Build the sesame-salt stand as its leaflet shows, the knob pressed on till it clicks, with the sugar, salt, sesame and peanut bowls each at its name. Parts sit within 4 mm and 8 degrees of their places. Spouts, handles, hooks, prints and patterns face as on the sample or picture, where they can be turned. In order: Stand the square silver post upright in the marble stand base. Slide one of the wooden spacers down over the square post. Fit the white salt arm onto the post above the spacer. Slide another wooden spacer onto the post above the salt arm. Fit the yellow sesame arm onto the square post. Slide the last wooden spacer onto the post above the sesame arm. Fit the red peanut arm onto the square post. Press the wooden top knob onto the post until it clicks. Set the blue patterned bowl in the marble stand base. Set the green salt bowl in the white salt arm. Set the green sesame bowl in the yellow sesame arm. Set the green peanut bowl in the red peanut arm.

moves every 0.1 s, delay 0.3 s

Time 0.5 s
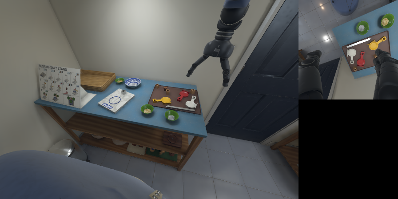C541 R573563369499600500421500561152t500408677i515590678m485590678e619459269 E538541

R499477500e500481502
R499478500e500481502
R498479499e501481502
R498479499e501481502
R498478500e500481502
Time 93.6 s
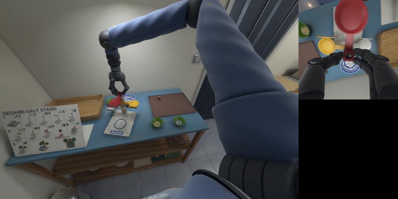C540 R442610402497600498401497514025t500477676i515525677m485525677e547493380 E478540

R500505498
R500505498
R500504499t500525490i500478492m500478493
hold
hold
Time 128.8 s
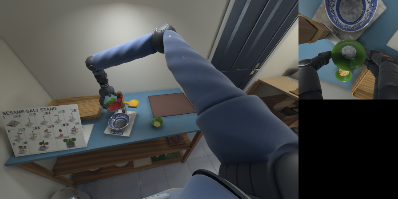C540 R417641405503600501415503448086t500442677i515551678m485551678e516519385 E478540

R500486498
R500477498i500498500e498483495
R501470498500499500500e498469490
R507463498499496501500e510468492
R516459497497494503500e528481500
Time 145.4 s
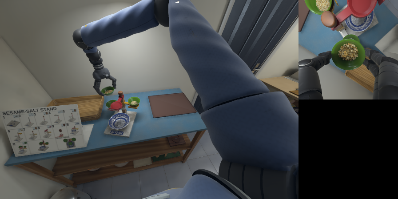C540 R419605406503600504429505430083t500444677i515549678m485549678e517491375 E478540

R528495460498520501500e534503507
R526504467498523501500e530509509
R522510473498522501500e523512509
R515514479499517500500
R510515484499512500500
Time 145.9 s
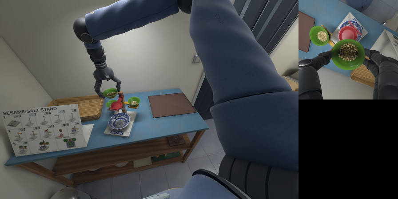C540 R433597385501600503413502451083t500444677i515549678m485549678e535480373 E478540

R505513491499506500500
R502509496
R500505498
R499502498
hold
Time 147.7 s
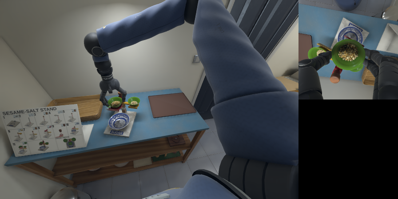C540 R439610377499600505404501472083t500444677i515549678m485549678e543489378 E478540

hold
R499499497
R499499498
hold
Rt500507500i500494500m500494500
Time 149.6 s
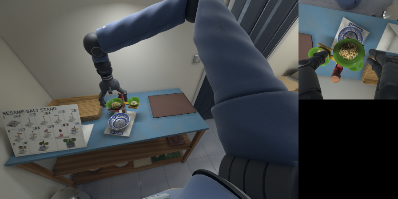C540 R440608376499600506404501472119t500428677i515570678m485570678e543488377 E478540

R536490459e531492494
R536491458e530493494
R533492459e527494495
R529492463e525495495
R524494470e521496495
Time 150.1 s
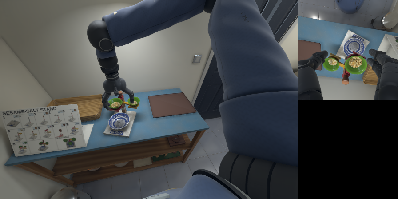C540 R455598359498600507404501472120t500428677i515570678m485570678e556480373 E478540

R519495477e517498496
R513496483e513499498
R507498489e508501500
R502498494e505502501
Re504502501
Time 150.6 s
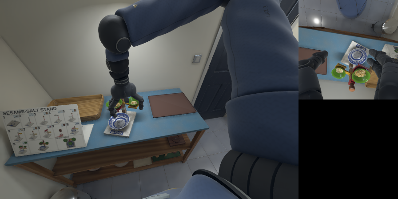C540 R469595343499600507404501472120t500428677i515570678m485570678e567476370 E478540

R499499499
hold
hold
hold
hold
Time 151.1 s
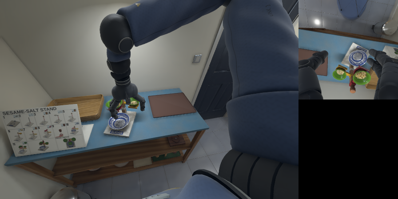C540 R470595341499600506404501472120t500428677i515570678m485570678e569476369 E478540

hold
hold
hold
hold
hold
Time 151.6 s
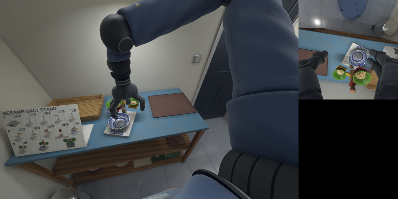C540 R470595341499600506404501472120t500428677i515570678m485570678e569476369 E478540

hold
hold
hold
hold
hold
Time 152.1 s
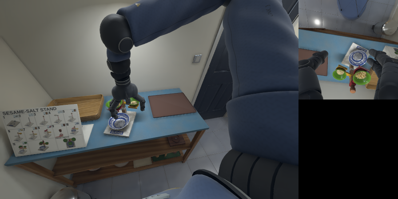C540 R470595341499600506404501472120t500428677i515570678m485570678e569476369 E478540

done
